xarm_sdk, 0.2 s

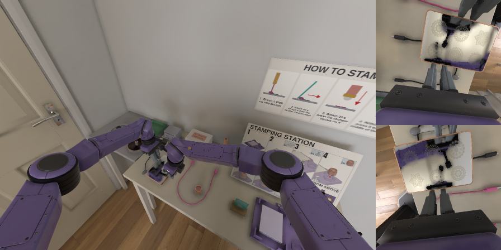R 526 73 849, 9 16 -98, 86 -51 0, 14. L 622 166 850, -9 -16 -98, -86 51 -1, 14. Base. Camera 137 0 1464, 78 -1 -62, -1 -100 0
right.set_servo_cartesian([525.9, 72.9, 849.4, -179.8, -10.6, 59.1])
right.set_gripper_position(127)
left.set_servo_cartesian([621.7, 165.6, 849.8, -179.6, -10.7, -120.6])
left.set_gripper_position(126)
base.move(0.0, 0.0, 0.0)

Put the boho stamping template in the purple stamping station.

right.set_servo_cartesian([526.0, 35.7, 882.2, -180.0, -11.2, 67.2])
left.set_servo_cartesian([603.4, 135.0, 881.6, -179.8, -11.4, -112.6])
left.set_gripper_position(127)
